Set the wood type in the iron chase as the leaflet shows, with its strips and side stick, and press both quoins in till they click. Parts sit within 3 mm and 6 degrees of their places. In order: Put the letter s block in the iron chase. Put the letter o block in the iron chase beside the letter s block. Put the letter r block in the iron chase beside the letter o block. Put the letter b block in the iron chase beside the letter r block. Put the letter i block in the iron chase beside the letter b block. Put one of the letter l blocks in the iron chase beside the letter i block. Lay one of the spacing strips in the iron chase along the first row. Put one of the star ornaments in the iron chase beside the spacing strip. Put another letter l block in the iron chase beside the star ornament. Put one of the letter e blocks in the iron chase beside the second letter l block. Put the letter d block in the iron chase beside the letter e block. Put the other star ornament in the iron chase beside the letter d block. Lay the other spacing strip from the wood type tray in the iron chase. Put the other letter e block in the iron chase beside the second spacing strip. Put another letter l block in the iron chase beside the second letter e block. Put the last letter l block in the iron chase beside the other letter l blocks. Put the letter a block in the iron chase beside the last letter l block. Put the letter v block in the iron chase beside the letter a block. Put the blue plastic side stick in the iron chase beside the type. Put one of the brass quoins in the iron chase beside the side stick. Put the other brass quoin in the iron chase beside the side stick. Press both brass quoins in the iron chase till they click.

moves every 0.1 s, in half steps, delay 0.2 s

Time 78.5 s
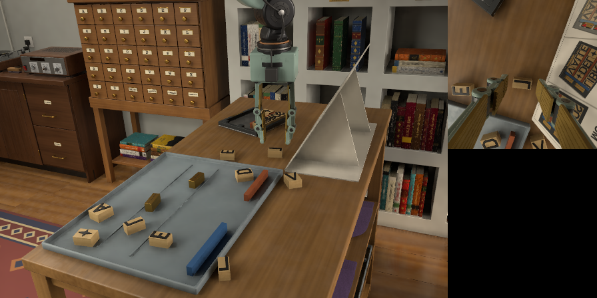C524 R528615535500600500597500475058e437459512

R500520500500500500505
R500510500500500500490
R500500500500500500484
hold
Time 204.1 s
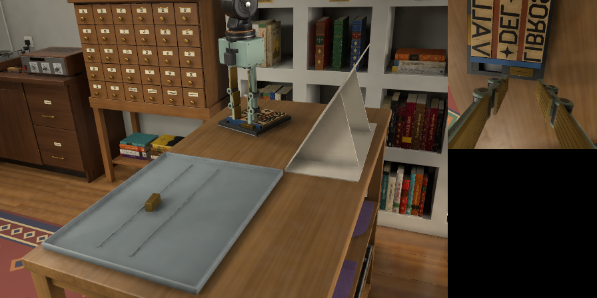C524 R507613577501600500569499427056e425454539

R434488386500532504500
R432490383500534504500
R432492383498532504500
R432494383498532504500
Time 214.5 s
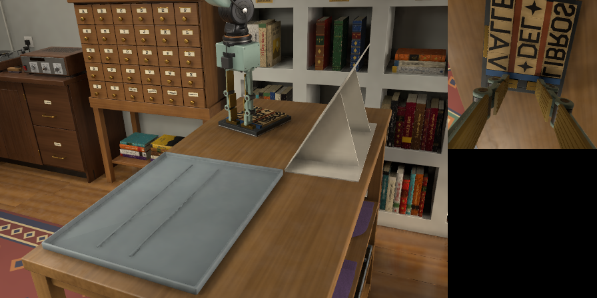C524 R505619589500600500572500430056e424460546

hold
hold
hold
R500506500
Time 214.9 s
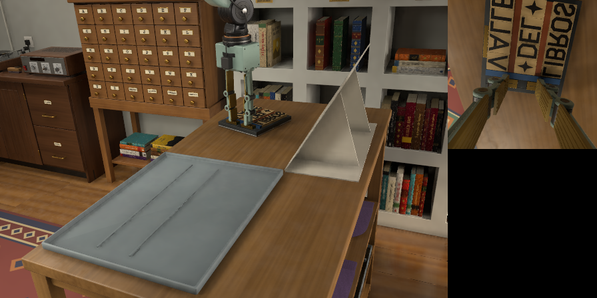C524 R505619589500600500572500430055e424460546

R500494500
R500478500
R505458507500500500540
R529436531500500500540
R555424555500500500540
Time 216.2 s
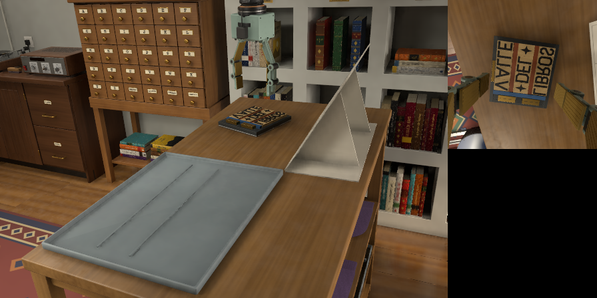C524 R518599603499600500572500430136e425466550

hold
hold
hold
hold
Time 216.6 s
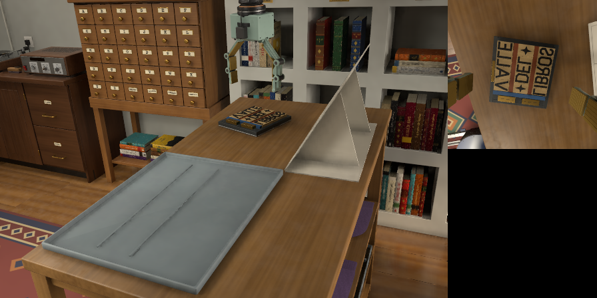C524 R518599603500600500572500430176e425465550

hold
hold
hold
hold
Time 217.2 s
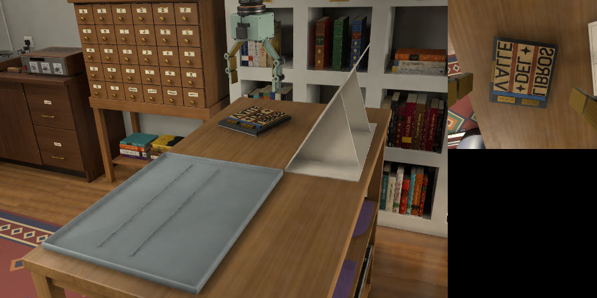C524 R518599603500600500572500430176e425465550

done
